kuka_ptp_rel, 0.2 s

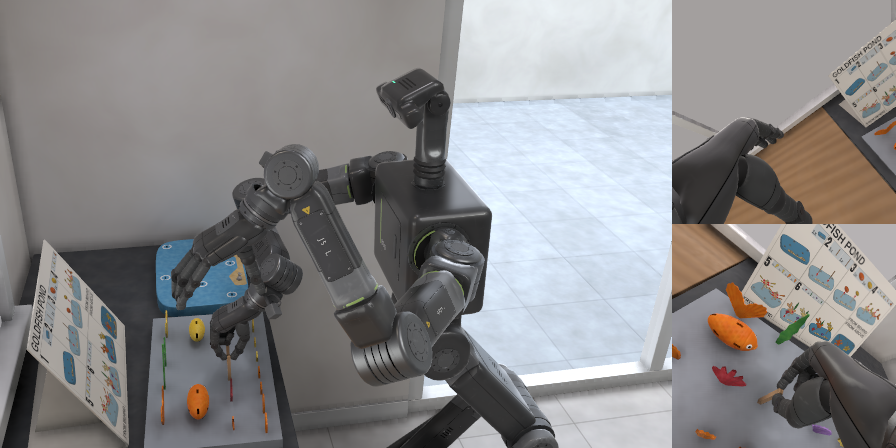R joints 78 15 -95 111 -145 95 -79, 429 20 89, 5 0 -100, 100 -8 5, 0, tips 16 37 123, 17 57 124, 6 44 74, -10 40 66, -21 39 59. L joints 99 55 -39 90 72 -115 23, 455 381 481, 0 0 -100, -100 0 0, 96, tips 15 12 123, 21 -106 124, 4 -106 125, -13 -107 122, -28 -104 102. Torso joints 302. Base. Camera 500 1346 1089, -20 -87 -46, -98 20 3

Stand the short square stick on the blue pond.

R: PTP_REL {A1 -0.37, A2 -0.05, A3 -0.42, A4 -0.23, A5 -0.50, A6 -0.32, A7 0.21}
R: SET_thumb({thumb_x 0.0, thumb_y -0.5, thumb_z 0.3})
R: SET_index({index_x -0.6, index_y -0.2, index_z 0.1})
R: SET_middle({middle_x 0.0, middle_y 0.0, middle_z -0.5})
R: SET_ring({ring_x 0.0, ring_y 0.0, ring_z -0.4})
R: SET_little({little_x -0.8, little_y 0.0, little_z 0.6})
